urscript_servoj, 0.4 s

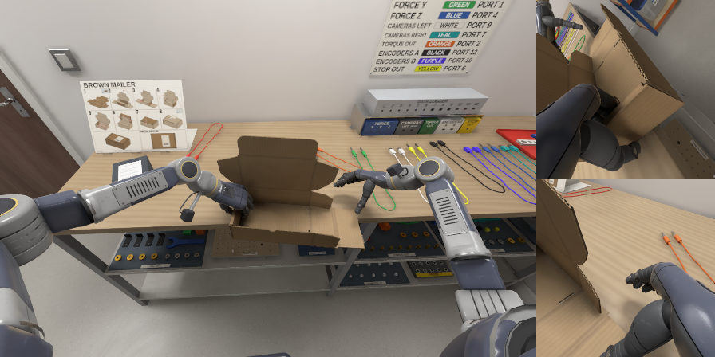R joints 62 51 -54 72 81 -77 -12, 546 -305 948, -11 51 -85, 97 24 2, 96, tips 15 -12 123, 21 104 125, 4 106 125, -12 107 121, -28 104 102. L joints 31 82 -102 72 119 -49 -79, 542 52 908, 23 -5 -97, 18 98 0, 20, tips 16 -28 124, 21 -63 125, 4 -61 125, -12 -62 122, -27 -60 109. Torso joints 605. Base. Head -5 44. Camera 116 -8 1470, 71 -6 -70, -9 -100 0
servoj([1.0779, 0.8967, -0.9483, 1.2578, 1.4091, -1.3383, -0.2161]) # right
rq_move(0) # right
set_thumb([0.015, -0.012, 0.123]) # right
set_index([0.021, 0.104, 0.125]) # right
set_middle([0.004, 0.106, 0.125]) # right
set_ring([-0.012, 0.107, 0.121]) # right
set_little([-0.028, 0.104, 0.102]) # right
servoj([0.5483, 1.4243, -1.7879, 1.2597, 2.0774, -0.8541, -1.3839]) # left
rq_move(203) # left
set_thumb([0.016, -0.028, 0.124]) # left
set_index([0.021, -0.063, 0.125]) # left
set_middle([0.004, -0.061, 0.125]) # left
set_ring([-0.012, -0.062, 0.122]) # left
set_little([-0.027, -0.060, 0.109]) # left
set_torso([0.605])
set_base([0.000, 0.000, 0.0000])
set_head([-0.0888, 0.7678])

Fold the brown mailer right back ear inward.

servoj([1.0769, 0.8969, -0.9491, 1.2589, 1.4079, -1.3381, -0.2148]) # right
set_thumb([0.015, -0.012, 0.124]) # right
set_index([0.021, 0.106, 0.125]) # right
set_little([-0.028, 0.105, 0.102]) # right
servoj([0.5514, 1.4220, -1.7868, 1.2577, 2.0777, -0.8568, -1.3886]) # left
rq_move(240) # left
set_thumb([0.015, -0.036, 0.124]) # left
set_index([0.021, -0.057, 0.125]) # left
set_middle([0.004, -0.053, 0.125]) # left
set_ring([-0.012, -0.054, 0.122]) # left
set_little([-0.027, -0.053, 0.109]) # left
set_base([0.000, 0.000, -0.0003])
